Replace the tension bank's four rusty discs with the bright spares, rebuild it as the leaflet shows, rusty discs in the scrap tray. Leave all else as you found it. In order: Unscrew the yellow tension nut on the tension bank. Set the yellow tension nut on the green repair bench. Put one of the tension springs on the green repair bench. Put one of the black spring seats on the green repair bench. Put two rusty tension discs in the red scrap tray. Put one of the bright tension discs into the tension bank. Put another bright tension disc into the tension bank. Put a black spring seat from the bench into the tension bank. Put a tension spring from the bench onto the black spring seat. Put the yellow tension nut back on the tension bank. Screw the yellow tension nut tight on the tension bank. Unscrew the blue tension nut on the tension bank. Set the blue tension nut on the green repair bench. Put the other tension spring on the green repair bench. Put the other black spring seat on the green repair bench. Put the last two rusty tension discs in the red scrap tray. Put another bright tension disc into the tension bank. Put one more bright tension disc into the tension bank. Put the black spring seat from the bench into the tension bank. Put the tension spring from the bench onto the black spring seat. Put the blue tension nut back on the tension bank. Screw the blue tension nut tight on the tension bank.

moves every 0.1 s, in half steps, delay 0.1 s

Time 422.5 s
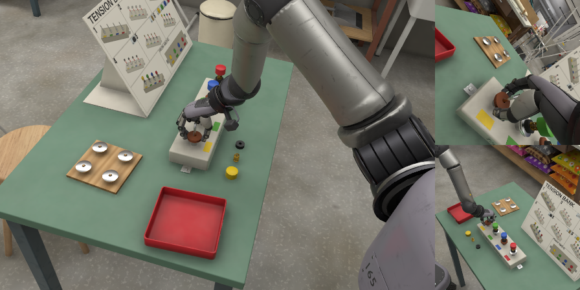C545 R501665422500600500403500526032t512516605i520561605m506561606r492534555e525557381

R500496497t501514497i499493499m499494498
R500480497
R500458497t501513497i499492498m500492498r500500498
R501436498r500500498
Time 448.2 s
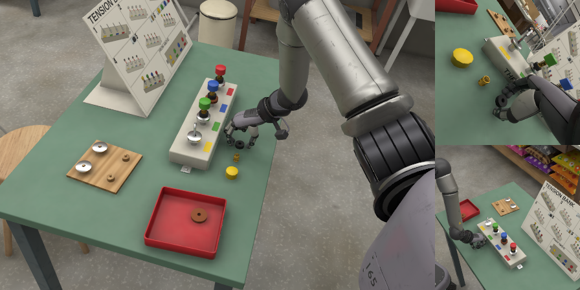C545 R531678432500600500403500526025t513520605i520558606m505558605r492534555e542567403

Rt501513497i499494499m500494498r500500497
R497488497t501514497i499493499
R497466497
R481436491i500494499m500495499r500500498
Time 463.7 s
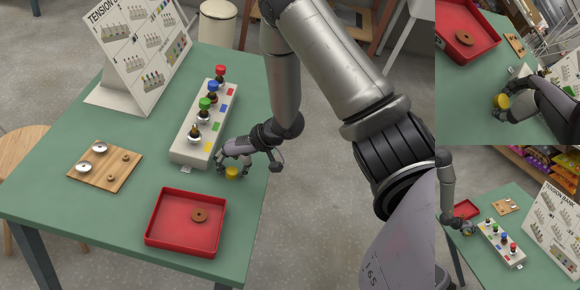C545 R525678406500600500403500526036t513515605i520564605m505563605r492533556e532563394

hold
Rt500504500i500495500m500496500
Rt500505500m500495500
Rt500505500i500494500m500495500
Rt500505500i500494500m500495500
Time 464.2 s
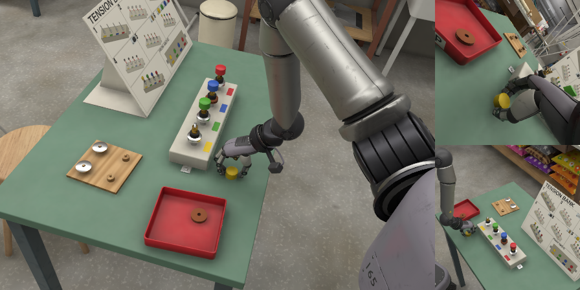C545 R525678406500600500403500526028t513519605i520560605m505560605r492533556e532563394

Rt500504500i500495500m500495500
Rt500502499i500498499m500499499
Rt501509497i499496498m500497498r500501498
Rt501516495i499493497m500495497r500500497
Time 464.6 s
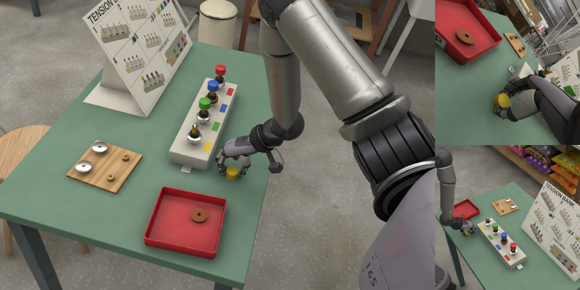C545 R525678406500600500403500526025t513519605i520557605m505557605r492533556e532563394

R500496497t502517495m500493497
R500476497i499492498m500493498r500500498
R497452500t502515496r500500498
R484420510r500500498
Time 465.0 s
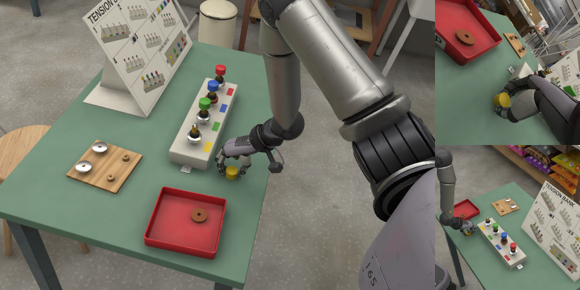C545 R525676406500600500403500526022t513522604i521557605m505556605r492534552e532561392

R466396521i498491498r500500498e521410433
R443386535e530406428
R428384546r500500498
R418390556
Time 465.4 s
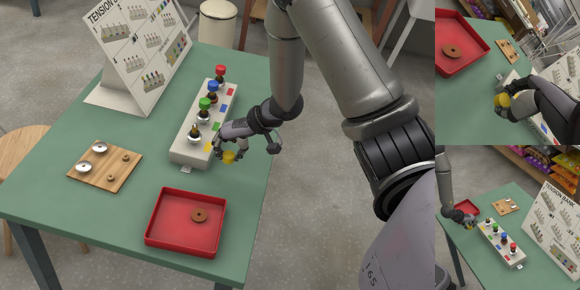C545 R519662410500600500403500526022t513522604i520557605m505556605r492534550e535547382

R412398559e503460439
R416424554r500501498e483486456
R427454545
R448494529
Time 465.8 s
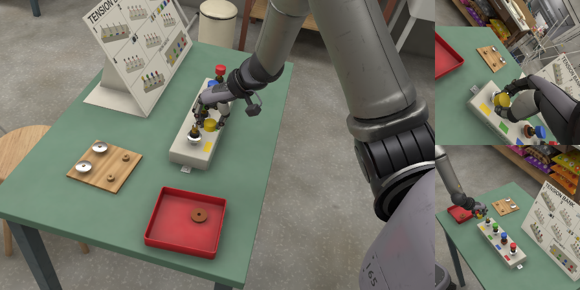C545 R506647419500600500403500526022t513522604i520557605m505556605r492534548e535542374

R469520518
R486526507r499501499
hold
hold
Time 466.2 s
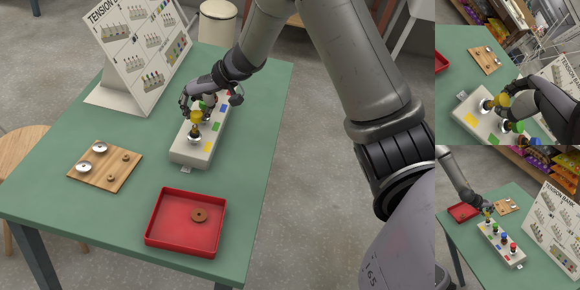C545 R501649422500600500403500526022t513522604i520557605m505556605r492535547e533545376

hold
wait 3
R501500498
R501502498
R501508498
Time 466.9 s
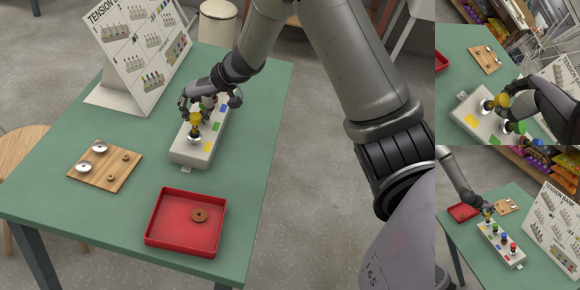C545 R500650422500600500403500526022t513522604i520557605m505556605r491536547e532546377

R500510500
R500514500
R501512498
R501510498
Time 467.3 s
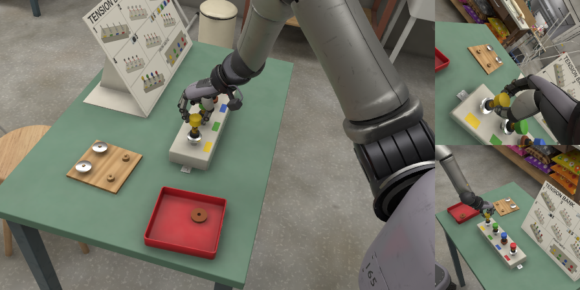C545 R501652422500600500403500526022t513522604i520557605m505556605r491536547e532547378

hold
hold
hold
Rt502511497i499494498m500495498
Rt501504499i500498499m500498499
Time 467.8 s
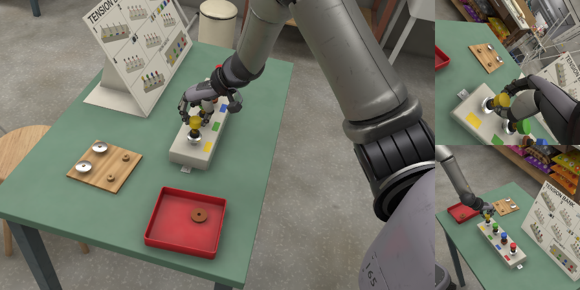C545 R501653422500600500403500526023t513521604i520557605m505556605r491536547e532548378

Rt500499500i500501500m500501500
Rt500498500i500502500m500502500
Rt500497500i500503500m500503500
Rt500496500i500504500m500504500
R500498497t500489500i500511500m500512500r500499504
Ri500510500
Rr500499504
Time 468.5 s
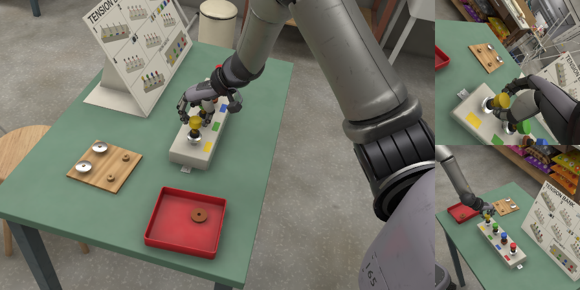C545 R501653422500600500403500526039t513513604i520565605m505565605r491535548e532547378

Ri500503500r501499505
hold
Rr500500504
R498498499r500500502
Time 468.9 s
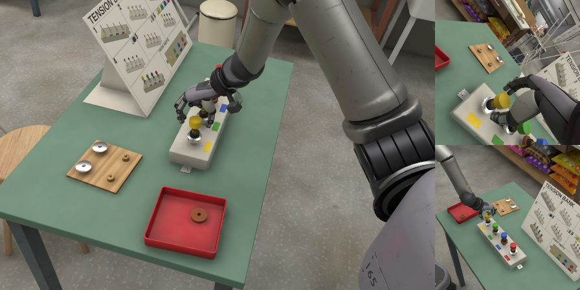C545 R501653422500600500403500526049t513508604i520570605m505570605r492534554e532547378

R486494501
R472492502
R463492491
R458494482
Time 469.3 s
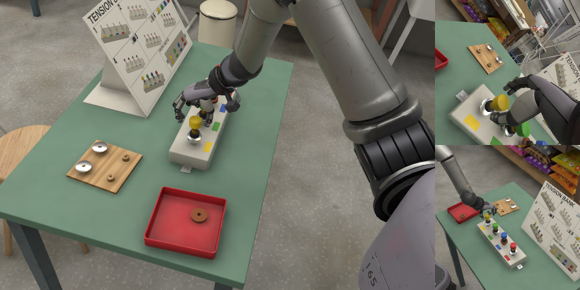C545 R498652422500600500403500526049t513508604i520570605m505570605r492534555e531548378

R453496484
R449496495t501504501
R456498517t500506500
R471498536t497508500
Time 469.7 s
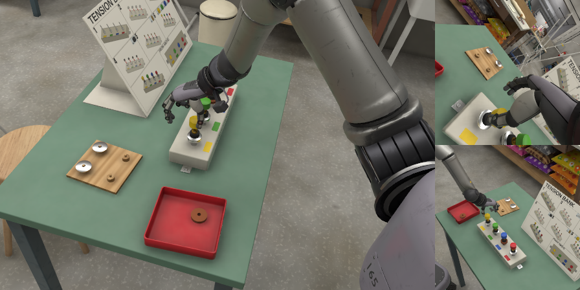C545 R491652420500600500403500526055t516502604i520570605m505570605r492534555e529549376

R499500544t495508500
R523500544t492505500
R543500527t491500500
R554500507t492496500
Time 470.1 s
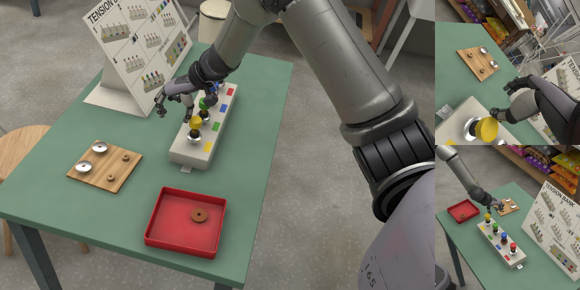C545 R490652426500600500403500526041t515517604i520570605m505570605r492534555e529550379

R548500481t495492500
R531500464t499489501
R505500454t502489501
R481498455t506491501
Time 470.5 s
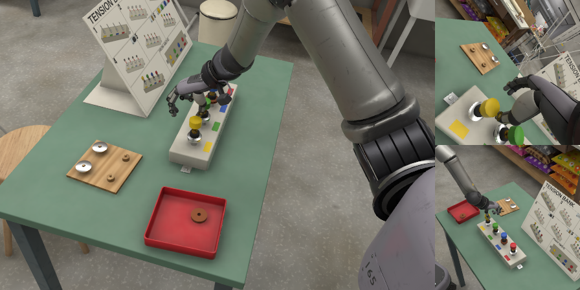C545 R496652425500600500403500526047t504510604i520570605m505570605r492534555e531548378

R461500469t509496501
R451498489t510501501
R457498513t509508501
R471498533t504512501
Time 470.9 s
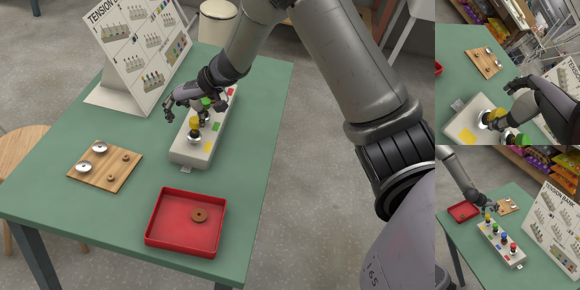C545 R492652421500600500403500526061t515496604i520570605m505570605r492534555e529549376

R496500541t499514500e506514526
R521500542t496511500
R542502528t494506500
R553502509t492499500
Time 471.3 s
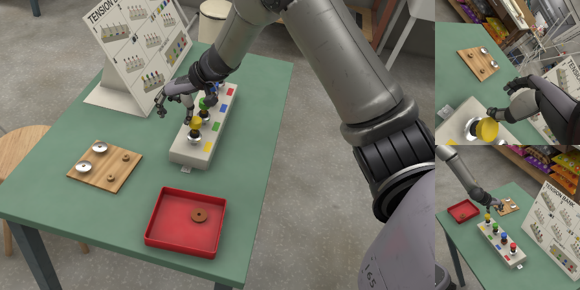C545 R490652426500600500404500526042t522516604i520570605m505570605r492534555e530550379

R548502484t489493500
R537504466t490485501
R514504454t494479502
R492504451t501475502
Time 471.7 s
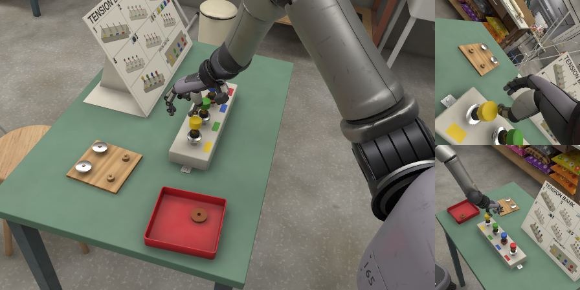C545 R495652426500600500403500526033t505524602i520570605m505570605r492534555e531548379

R468500464t509478501
R452498482t515489501
R455498509t514498501
R468500531t510506501
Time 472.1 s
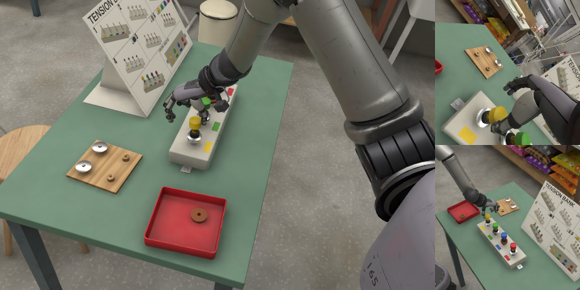C545 R492652421500600500403500526064t511493603i520570605m505570605r492534555e530548377

R495502543t503510501
R517500544t498512501
R540502530t493511501
R552502513t489507501
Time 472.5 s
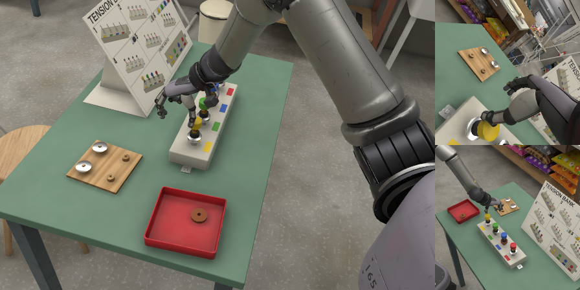C545 R490652425500600499404500526052t530506603i520570605m505570605r492534555e530550379

R551502494t484501502
R538504477t481493502
R519504469t479486502
R499504467t478480502e499492489
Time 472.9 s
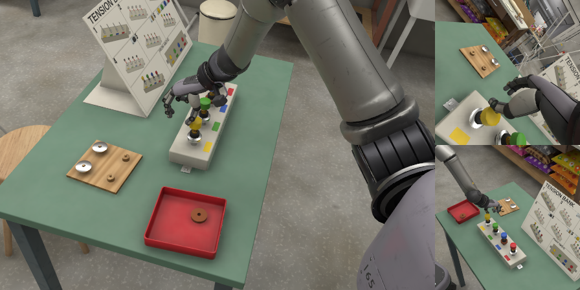C545 R494651423499600499404499527034t529523602i520570605m505570605r492534555e531548378

R476504482t478479501
R460502500t477486498
R465502520t480493497
R476502534t482500497
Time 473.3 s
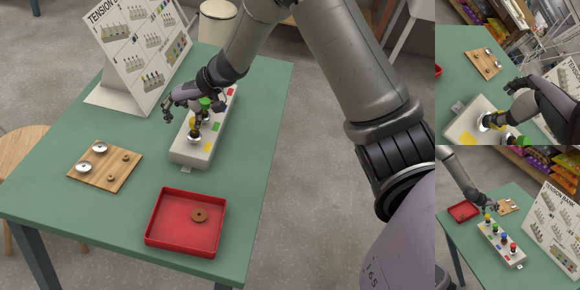C545 R491652420500600500404500527060t513498604i520570605m505570605r492534555e530548378

R487500536t483507498
Rt481511498
Rt478513498
Rt476512497
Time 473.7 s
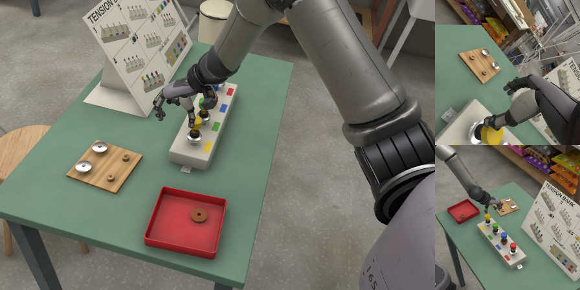C545 R488652422499600499404500528056t518501604i520570605m505570605r492534555e530550379

Rt480505496
Rt499500500
Rt513498502
Rt516497503
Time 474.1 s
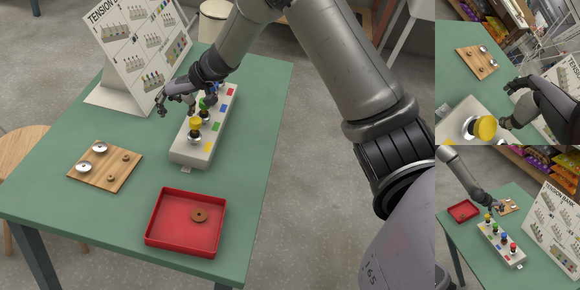C545 R489652425500600500404500526047t497511602i520570605m505570605r492534555e530550380

R500498497t510498502
R501498493t510497501
Rt509496501
Rt509495500
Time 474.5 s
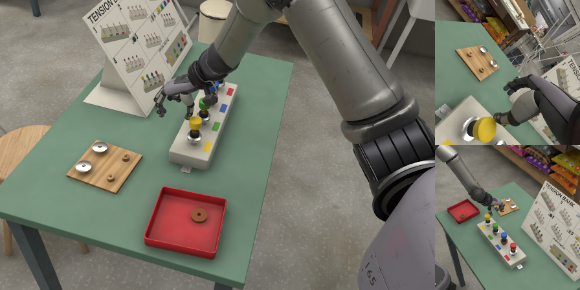C545 R488652425500600500403500526046t509512604i520570605m505570605r492534555e530550379

Rt507494500
Rt505493500
hold
Rt501493500
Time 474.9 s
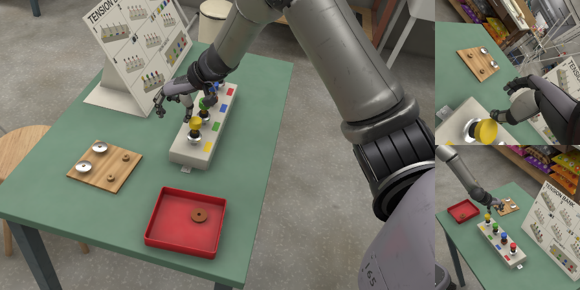C545 R488652424500600500403500526047t516511604i520570605m505570605r492534555e530550379

Rt500493500
Rt499492500
R509500502t498492500
R521500513t497492500
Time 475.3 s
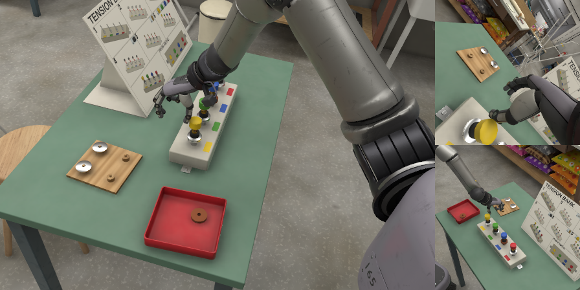C545 R488652424500600500403500526048t517510604i520570605m505570605r492534555e530550379

R537500519t496492500
R552500513t494491500
R558502500t492488499
R552504479t491482499
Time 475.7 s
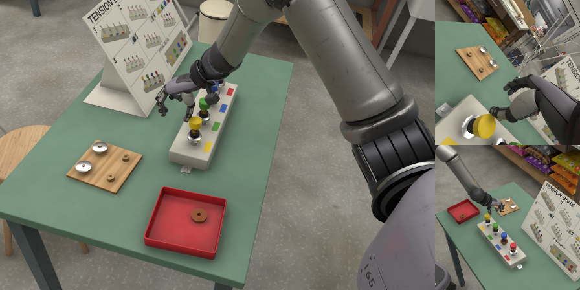C545 R491651426499600500403499526038t517520604i520570605m505570605r492534555e531549380

R534504461t495475499
R505502449t503474499
R475498455t507486499
R457500479t504503501
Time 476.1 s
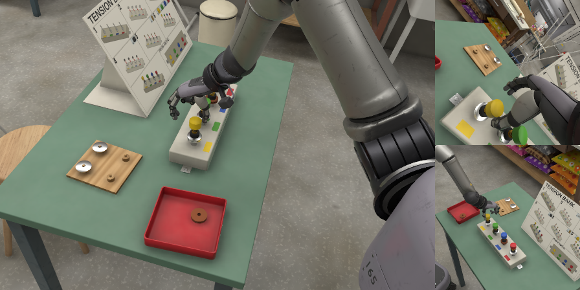C545 R496652422500600500403500526060t509497603i520570605m505570605r492534555e532547378

R456502502t503511501
R466500524t502512501
R478498531t500512500
Rt496511500
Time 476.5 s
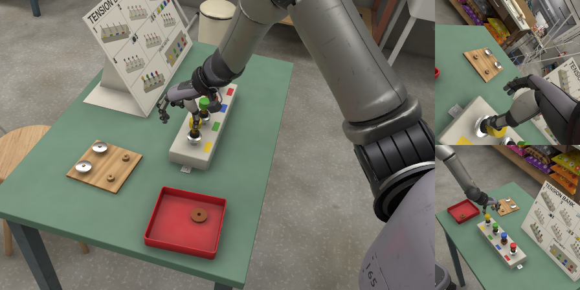C545 R489652421500600500403500526055t518502604i520570605m505570605r492534555e530549378

Rt493508500
R502500510t491505500
Rt494501500
Rt495498500
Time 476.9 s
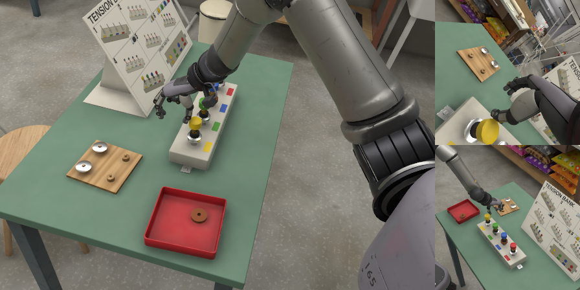C545 R488652424500600500403500526044t512514604i520570605m505570605r492534555e530550379

Rt498497500
Rt499495500
Rt500494500
R504498501t501494501
R505500504t501493501
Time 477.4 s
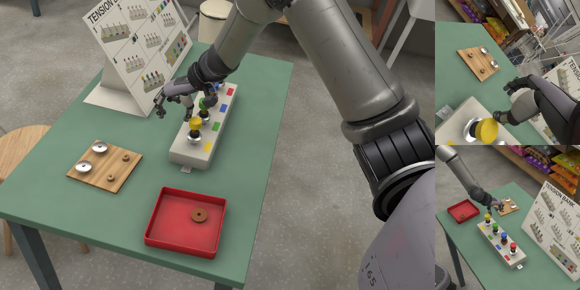C545 R488652424500600500403500526045t510512604i520570605m505570605r492534555e530550379

Rt502493501
Rt501492500
R506500500t501492499
Rt500491499
hold
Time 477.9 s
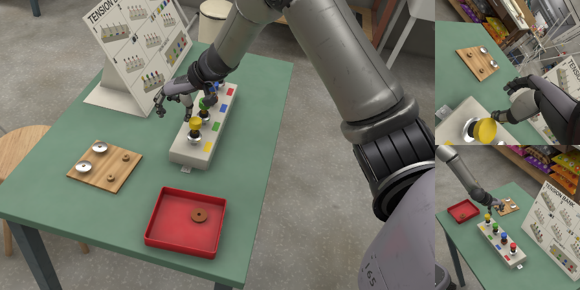C545 R488652425500600500403500526047t513511604i520570605m505570605r492534555e530550379

Rt500490500
R511500502t500490500e508500509
R524500512t500489499
R538500517t500489499
R552500510t499487499
R555502495
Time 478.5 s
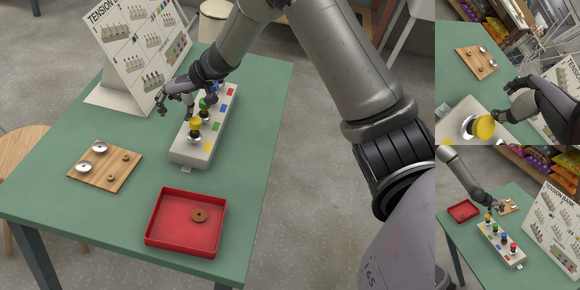C545 R490652427500600500403500526043t513514604i520570605m505570605r492534555e532550381

R546502471t501483499
R521498457t504488499
R494498455t502499500
R473500464t501507501
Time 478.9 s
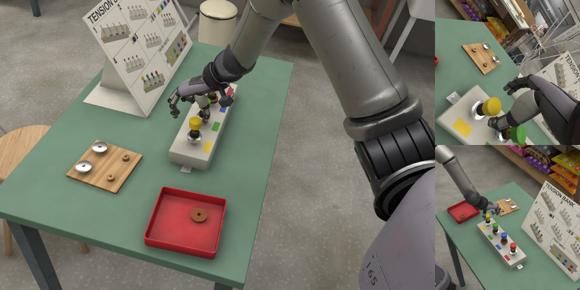C545 R497652424500600500403500526059t512498603i520570605m505570605r492534555e533547380

R459500480t500509501
R456498499t500509500
R463496521t500510500
R474498533t497511500
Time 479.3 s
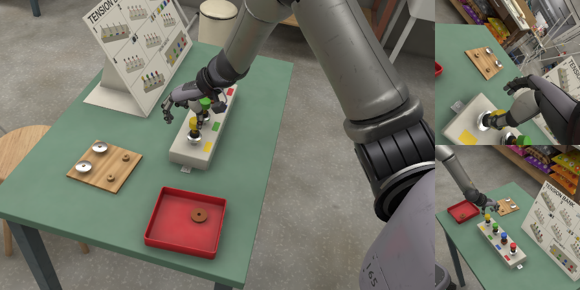C545 R491652420500600500403500526056t517501604i520570605m505570605r492534555e531548379

R488500532t494510500
Rt491507500
Rt492502500
R504498501t494499500
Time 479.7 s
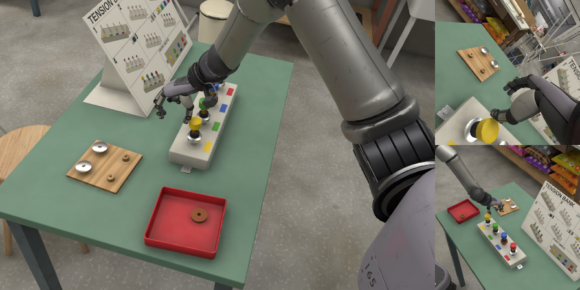C545 R489652425500600500403500526043t513514604i520570605m505570605r492534555e531550380

Rt497497500
Rt499496500
R506498502t500494500
R518498513t501494500
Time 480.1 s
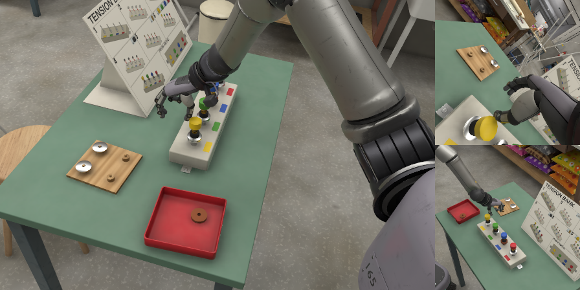C545 R489652425500600500403500526044t509514604i520570605m505570605r492534555e531550380

R532498518t502493500
R546498511t502491501
R551500494t502489501e523488510
R542500473t504488501
